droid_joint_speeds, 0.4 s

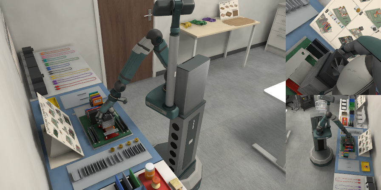R joints -74 20 123 -1 0, 188 490 118, 0 0 -100, 28 96 0, 74, tips 15 3 125, 24 92 125, 7 92 125. Torso joints 602. Base. Camera -748 1117 1064, 58 -59 -57, -72 -70 -1

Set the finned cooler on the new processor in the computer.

[-0.01, 0.05, 0.01, -0.06, -0.01, 0.39, 0.000, 0.000, 0.000, 0.000, 0.000, 0.000, 0.000, 0.000, 0.000, 0.000, 0.000, 0.000, 0.000]
